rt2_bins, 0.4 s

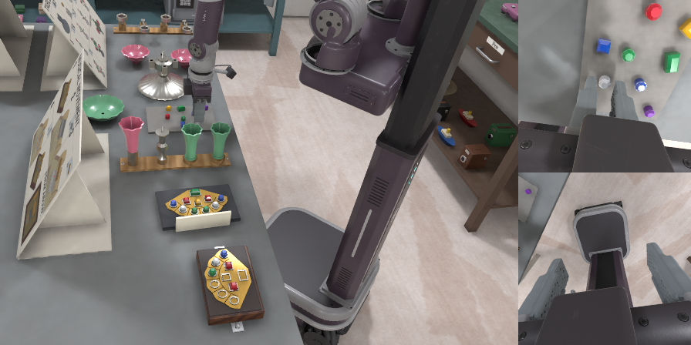R 343 -69 334, 0 0 -100, 0 -100 0, 94. L 397 213 40, 0 1 -100, 71 -71 0, 20. Base. Camera -296 1208 906, 32 -68 -66, -84 -52 13

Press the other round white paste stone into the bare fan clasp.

0 128 128 128 128 128 128 0 128 128 119 128 128 128 201 128 128 128
